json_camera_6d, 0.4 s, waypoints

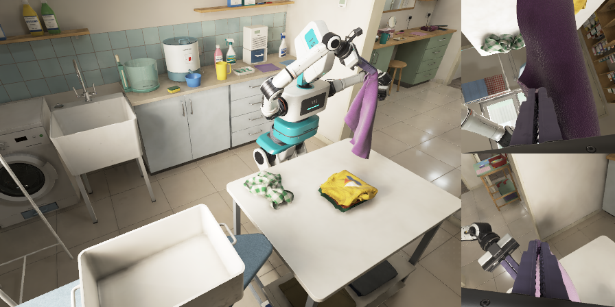R 631 -375 1199, 85 32 41, -3 82 -57, 6. L 677 -243 1391, -67 65 -36, 65 27 -71, 3. Base. Camera 952, -3 -82 -57
{"right": {"position": [0.631, -0.375, 1.199], "rotation": [0.517, -0.475, -0.712, -0.035, 0.819, -0.572], "gripper": 0.006}, "left": {"position": [0.677, -0.243, 1.391], "rotation": [0.369, 0.707, 0.603, 0.647, 0.270, -0.713], "gripper": 0.003}, "base": [0.000, 0.000, 0.000]}

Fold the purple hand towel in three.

{"right": {"position": [0.624, -0.357, 1.183], "rotation": [0.552, -0.656, -0.514, 0.041, 0.637, -0.769], "gripper": 0.007}, "left": {"position": [0.727, -0.262, 1.376], "rotation": [0.549, 0.629, 0.551, 0.616, 0.141, -0.775], "gripper": 0.000}, "base": [0.000, 0.000, 0.000]}
